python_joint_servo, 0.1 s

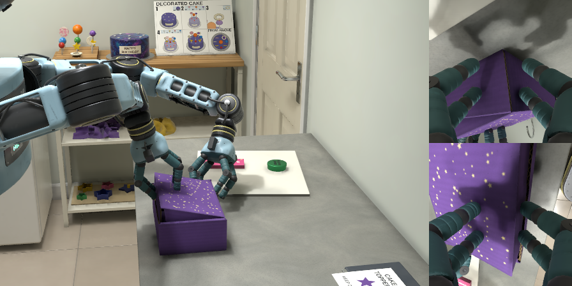R joints 113 14 -109 109 -91 70 88, 430 25 101, 31 4 -95, -94 -12 -31, 39, tips 19 -28 130, 19 28 131, -19 28 131, -19 -28 130. L joints 86 34 -100 60 -46 79 -16, 536 127 46, -26 -59 -76, 85 -51 11, 44, tips 19 30 131, 19 -30 131, -19 -30 131, -19 30 131. Torso joints 694. Base. Camera 507 -1280 679, 3 94 -34, 100 -3 0
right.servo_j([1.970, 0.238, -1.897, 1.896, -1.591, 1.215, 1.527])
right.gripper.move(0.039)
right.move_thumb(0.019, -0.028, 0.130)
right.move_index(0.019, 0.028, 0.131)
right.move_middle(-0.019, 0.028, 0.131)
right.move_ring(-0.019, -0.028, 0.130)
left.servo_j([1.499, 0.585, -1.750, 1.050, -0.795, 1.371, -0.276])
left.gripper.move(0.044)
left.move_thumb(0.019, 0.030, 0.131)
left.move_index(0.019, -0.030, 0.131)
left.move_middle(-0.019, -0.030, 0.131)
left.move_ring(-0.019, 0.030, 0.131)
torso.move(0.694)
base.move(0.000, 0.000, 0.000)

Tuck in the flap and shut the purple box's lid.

right.servo_j([1.928, 0.234, -1.878, 1.831, -1.485, 1.247, 1.436])
right.gripper.move(0.035)
right.move_thumb(0.019, -0.027, 0.130)
right.move_index(0.019, 0.026, 0.131)
right.move_middle(-0.019, 0.026, 0.131)
right.move_ring(-0.019, -0.026, 0.130)
left.servo_j([1.499, 0.585, -1.750, 1.051, -0.796, 1.371, -0.275])
left.gripper.move(0.045)
left.move_index(0.019, -0.031, 0.131)
left.move_ring(-0.019, 0.029, 0.130)
